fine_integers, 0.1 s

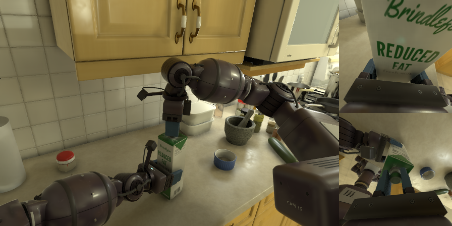R 652 -28 248, 0 1 -100, 75 -66 0, 26. L 650 -22 96, 24 -94 -25, -97 -24 0, 68. Camera 214 293 553, 74 -52 -42, -55 -83 5
65235,-2773,24807,-28543,-12987,-37,2601,64974,-2226,9585,15964,-12476,12333,6846

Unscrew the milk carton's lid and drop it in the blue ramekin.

65279,-3875,26340,-28926,-12031,-83,1810,64929,-2235,9504,15960,-12482,12336,6200
